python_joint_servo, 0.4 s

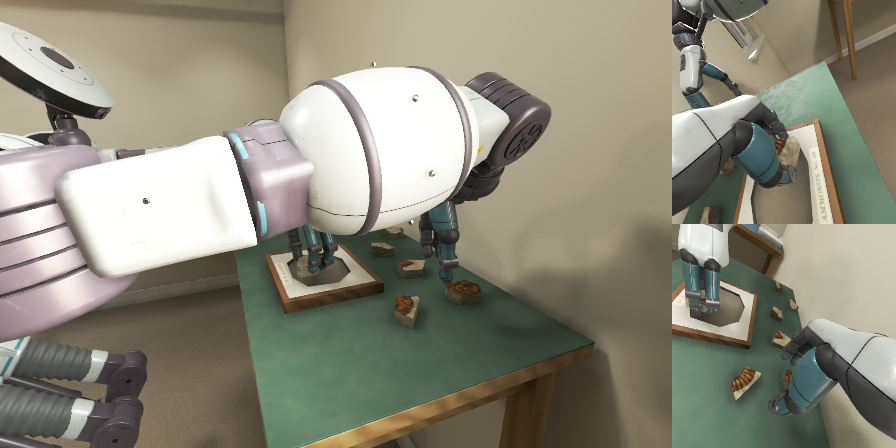R joints -38 110 83 72 124 -79 -60, 765 -560 109, 0 0 -100, 48 88 0, 72, tips 21 12 153, 30 104 155, 6 104 155. L joints 130 3 -84 95 83 -60 17, 600 -360 69, 1 -1 -100, -21 98 -1, 49, tips 21 -23 153, 30 -93 155, 6 -92 155. Torso joints 269. Base. Camera 394 -943 333, 41 86 -30, 90 -43 -3
right.servo_j([-0.664, 1.914, 1.451, 1.265, 2.168, -1.385, -1.050])
right.gripper.move(0.072)
right.move_thumb(0.021, 0.012, 0.153)
right.move_index(0.030, 0.104, 0.155)
right.move_middle(0.006, 0.104, 0.155)
left.servo_j([2.267, 0.050, -1.470, 1.663, 1.447, -1.041, 0.299])
left.gripper.move(0.049)
left.move_thumb(0.021, -0.023, 0.153)
left.move_index(0.030, -0.093, 0.155)
left.move_middle(0.006, -0.092, 0.155)
torso.move(0.269)
base.move(0.000, 0.000, 0.000)

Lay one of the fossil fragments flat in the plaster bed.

right.servo_j([-0.664, 1.914, 1.451, 1.264, 2.169, -1.385, -1.051])
right.move_thumb(0.022, 0.012, 0.153)
right.move_middle(0.006, 0.104, 0.154)
left.servo_j([2.182, 0.187, -1.382, 1.666, 1.732, -1.126, -0.281])
left.gripper.move(0.034)
left.move_thumb(0.022, -0.033, 0.152)
left.move_index(0.030, -0.086, 0.154)
left.move_middle(0.006, -0.088, 0.154)
